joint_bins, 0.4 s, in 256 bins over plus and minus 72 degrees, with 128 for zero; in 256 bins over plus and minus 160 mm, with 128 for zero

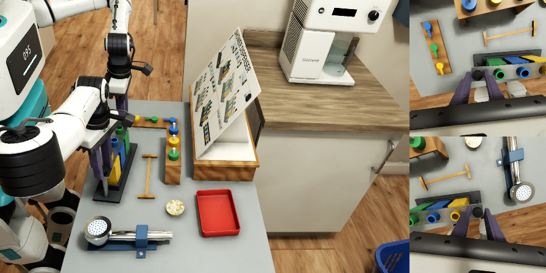R joints 108 39 -108 130 -83 76 112, 321 -130 952, 0 0 -100, -41 -91 0, 34. L joints 99 33 -99 121 95 -82 -97, 352 98 952, -1 0 -100, -7 -100 0, 34. Torso joints 385. Base. Camera 481 -769 1638, 13 75 -65, 99 -8 10

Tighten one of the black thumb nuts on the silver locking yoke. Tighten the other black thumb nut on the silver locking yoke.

125 128 131 128 127 131 40 67 130 128 126 128 129 130 217 67 128 128 128 128
